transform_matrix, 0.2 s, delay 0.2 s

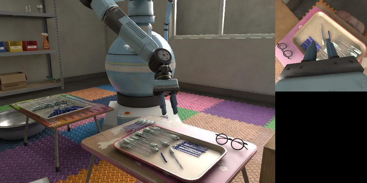R 912 75 453, 64 9 -76, 14 -99 0, 32. Camera 1708 -59 723, -97 2 -24, 2 100 -1
matrix: 0.755 0.140 0.641 0.912 0.106 -0.990 0.091 0.075 0.647 0.000 -0.763 0.453; gripper: 0.032

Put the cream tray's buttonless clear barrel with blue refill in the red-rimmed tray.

done
